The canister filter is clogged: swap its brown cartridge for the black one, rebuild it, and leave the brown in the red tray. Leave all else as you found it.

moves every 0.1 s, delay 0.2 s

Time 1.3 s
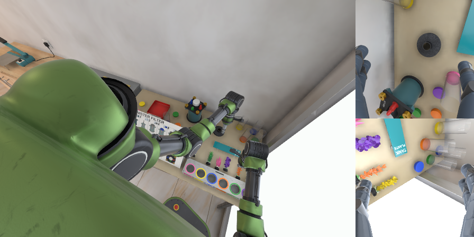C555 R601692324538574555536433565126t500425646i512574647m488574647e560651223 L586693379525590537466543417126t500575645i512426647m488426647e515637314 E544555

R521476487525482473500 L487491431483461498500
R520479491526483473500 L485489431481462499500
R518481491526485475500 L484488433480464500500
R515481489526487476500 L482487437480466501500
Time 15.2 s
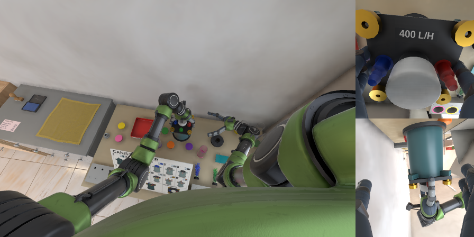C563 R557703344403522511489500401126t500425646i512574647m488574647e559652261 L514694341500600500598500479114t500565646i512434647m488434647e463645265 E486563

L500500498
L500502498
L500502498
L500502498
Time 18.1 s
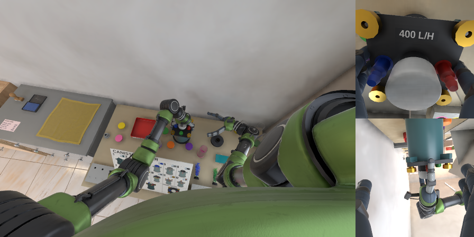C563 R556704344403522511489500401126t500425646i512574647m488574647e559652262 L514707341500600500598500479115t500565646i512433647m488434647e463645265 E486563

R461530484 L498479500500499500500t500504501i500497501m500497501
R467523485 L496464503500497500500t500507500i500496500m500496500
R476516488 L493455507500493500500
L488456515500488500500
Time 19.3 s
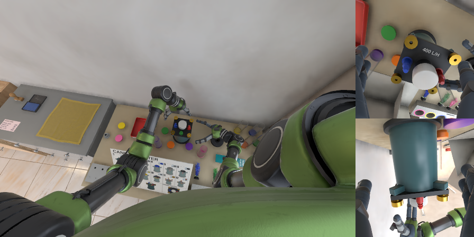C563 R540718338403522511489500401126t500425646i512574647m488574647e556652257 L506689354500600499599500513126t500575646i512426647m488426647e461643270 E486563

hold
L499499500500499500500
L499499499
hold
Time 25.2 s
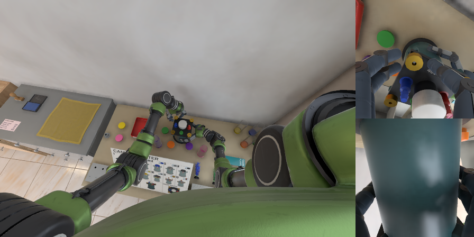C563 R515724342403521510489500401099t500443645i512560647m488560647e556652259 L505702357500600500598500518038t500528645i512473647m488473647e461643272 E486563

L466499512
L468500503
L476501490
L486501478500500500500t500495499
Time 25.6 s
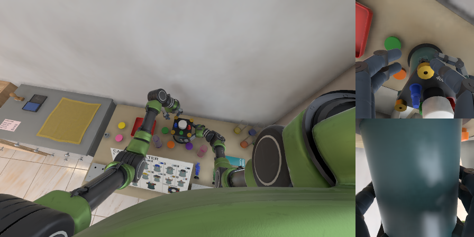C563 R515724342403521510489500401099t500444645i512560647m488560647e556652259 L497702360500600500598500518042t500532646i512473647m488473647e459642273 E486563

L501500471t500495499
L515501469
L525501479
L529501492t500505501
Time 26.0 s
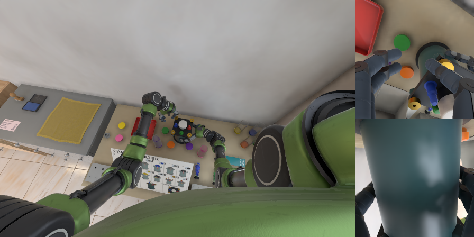C563 R516724342403521510489500401099t500444645i512560647m488560647e557652259 L494702355500600501598500519034t500524644i512473647m488473647e457645268 E486563

L523501509t500506502
L515500521t500508502
L500500529t500508502
L487499531
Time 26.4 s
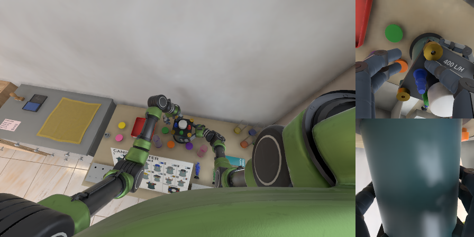C563 R515724343403521511489500401099t500444645i512560647m488560647e556652259 L501702352500600500598500518035t500524645i512473647m488473647e459646266 E486563

L477500522
L474500508t500495499
L479500491t500493499
L487500478t500492499
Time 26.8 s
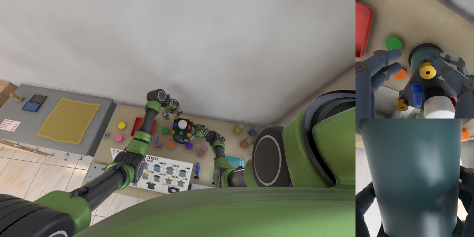C563 R515724342403521510489500401099t500444645i512560647m488560647e556652259 L498702360500600500598500518046t500536647i512473647m488473647e459643273 E486563

L502501471t500492499
L515501468t500495499
L525501478
L528501492t500504501
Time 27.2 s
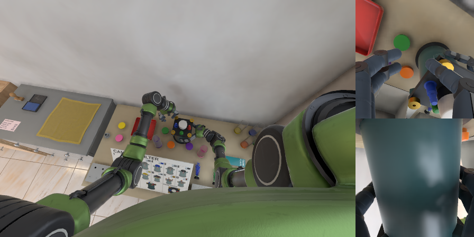C563 R516724342403521511489500401099t500444645i512560647m488560647e557652258 L494701355500600501598500519033t500523645i512473647m488473647e457645268 E486563

L523501509t500506501
L514501522t500507501
L500500528t500507501
L487499532t500505501
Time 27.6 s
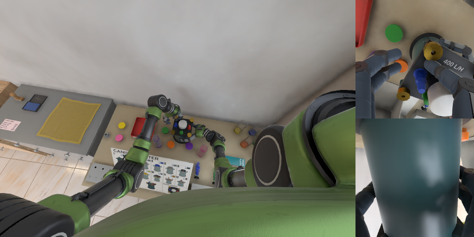C563 R515724343403521511489500401099t500444645i512560647m488560647e556652259 L502702352500600499598500518036t500526645i512473647m488473647e459645268 E486563

L477500522
L473500508t500495500
L478500491t500493499
L487500478t500492499
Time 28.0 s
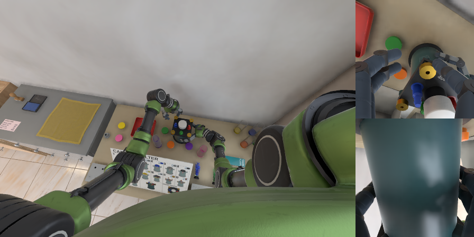C563 R515724342403521510489500401099t500444645i512560647m488560647e556652258 L497701360500600500598500518045t500535646i512473647m488473647e459642273 E486563

L502501471t500492499
L515501469t500495499
L525501479
L528501492t500504501
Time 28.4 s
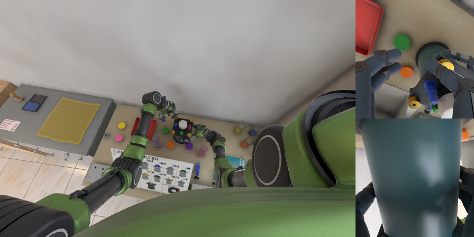C563 R516724342403521511489500401099t500444645i512560647m488560647e557652259 L495701353500600501598500519032t500522644i512473647m488473647e457646266 E486563

L523501509t500506501
L514501521t500507502
L500500528t500508502
L487499532t500506501
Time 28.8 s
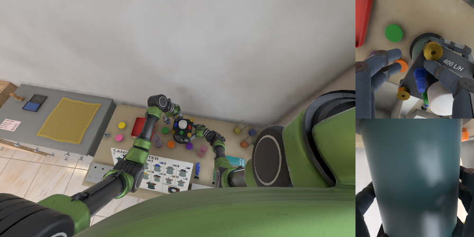C563 R515724343403521511489500401099t500444645i512560647m488560647e556652259 L501701352500600500598500518033t500523644i512473647m488473647e459646266 E486563

L477500523
L473500509t500495499
L478500491t500493499
L487500478t500492499
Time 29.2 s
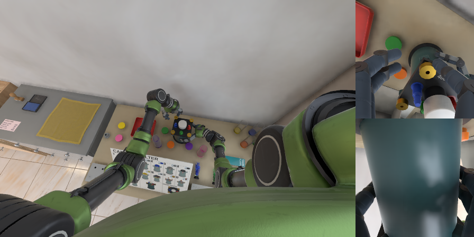C563 R515724342403521510489500401099t500444645i512560647m488560647e556652258 L497701360500600500598500518045t500535646i512473647m488473647e459642273 E486563

L501501470t500492499
L515501468t500495499
L525501478
L528501492t500504501
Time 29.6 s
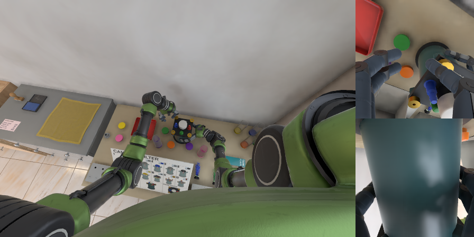C563 R516724342403521511489500401099t500444645i512560647m488560647e557652259 L495701353500600501598500519033t500523644i512473647m488473647e457646266 E486563

L523501509t500505501
L513501522t500506502
L499500529t500507502
L486499531t500505501
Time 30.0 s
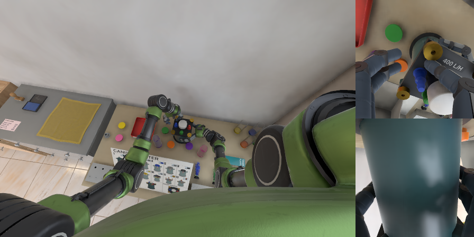C563 R515724343403521511489500401099t500444645i512560647m488560647e556652259 L502701352500600500598500518036t500526645i512473647m488473647e459645268 E486563

L476500522
L473500508t500495499
L478501491t500492499
L487501478t500491499
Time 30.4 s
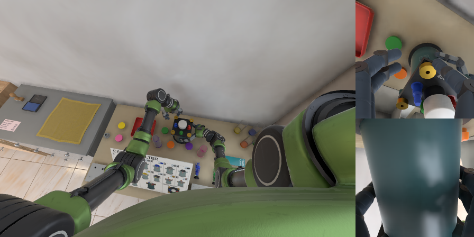C563 R515724342403521510489500401099t500444645i512560647m488560647e556652258 L498701360500600500598500518046t500535647i512473647m488473647e459643273 E486563

L501501471t500492499
L514501469t500496499
L524501479
L528501493t500504500
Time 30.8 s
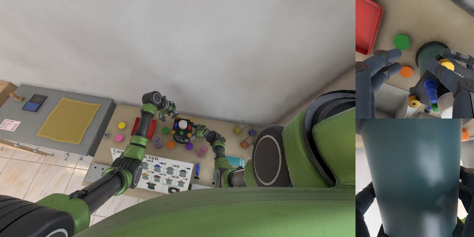C563 R516724342403521511489500401099t500444645i512560647m488560647e557652258 L494701354500600501598500519033t500523645i512473647m488473647e457645268 E486563

L522501509t500504501
L513501522t500505501
L498500528t500504501
L486500529
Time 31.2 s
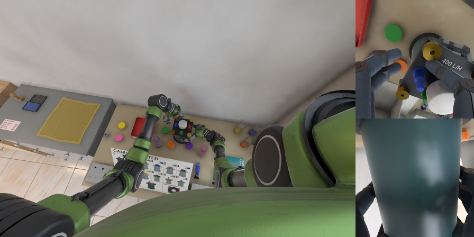C563 R515724343403521511489500401099t500444645i512560647m488560647e556652259 L502701353500600500598500518038t500528645i512473647m488473647e459645268 E486563

L476501519
L473501506t500495499
L478501490t500494499
L487501478t500495499
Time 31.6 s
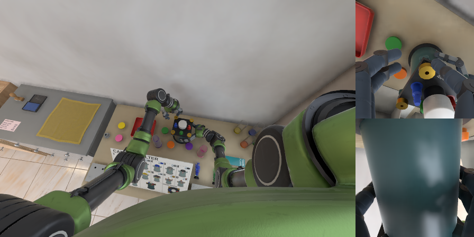C563 R515724342403521511489500401099t500444645i512560647m488560647e556652258 L498701360500600500598500518043t500533646i512473647m488473647e459642273 E486563

L501501472t500497500
L514501472
L524501481
L528501494t500504501
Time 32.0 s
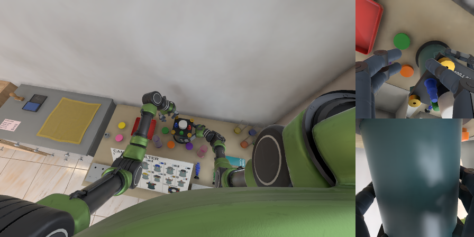C563 R516724342403521511489500401099t500444645i512560647m488560647e557652259 L495701353500600501598500518033t500523644i512473647m488473647e457646266 E486563

L528501511t500505501
L525500523t500506501
L518500522
hold
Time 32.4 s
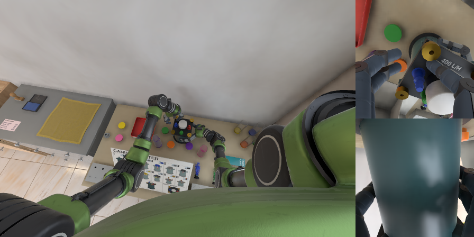C563 R515724342403521511489500401099t500444645i512560647m488560647e556652259 L503701353500600500598500518038t500528645i512473647m488473647e460645268 E486563

Lt500499500
Lt500499500
hold
hold
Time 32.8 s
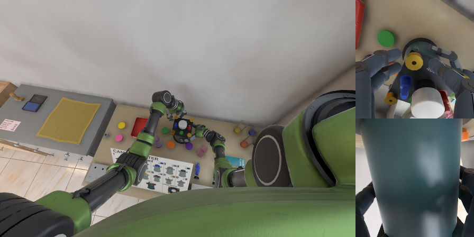C563 R515724342403521511489500401099t500444645i512560647m488560647e556652259 L506701357500600500598500518039t500529646i512473647m488473647e461643272 E486563

hold
hold
L500501500
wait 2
Lt500491500i500508500m500509500
Lt500488500i500512500m500512500
Lt500487500i500512500m500512500
Lt500497499i500502499m500502499
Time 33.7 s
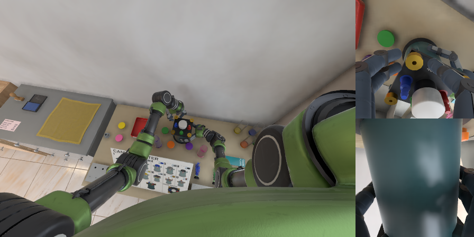C563 R515724342403521511489500401099t500444645i512560647m488560647e556652259 L506701357500600500598500518036t500527646i512474647m488474647e461643272 E486563

Lt500494497i500503498m500503498
Lt500490495i500507497m500506497
Lt500488495i500509497m500508497
Li500509497
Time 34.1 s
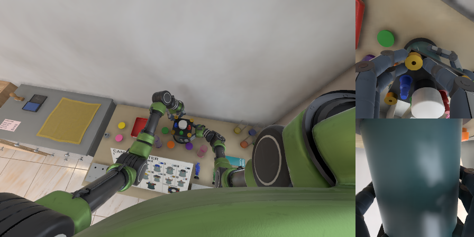C563 R515724342403521511489500401099t500444645i512560647m488560647e556652259 L506701356500600500598500518020t500519645i512481646m488483646e461643272 E486563

L500500501500496500500i500509497
L500500501500488500500
L500500501500481500500
L500499501500477500500
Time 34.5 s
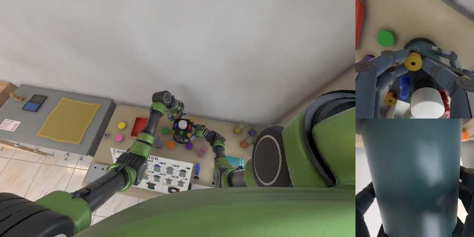C563 R515724342403521511489500401099t500444645i512560647m488560647e556652259 L506701357500600500598500519017t500517644i512483646m488484645e461643271 E486563

L500497501500479500500
L500496500
L500496500
hold
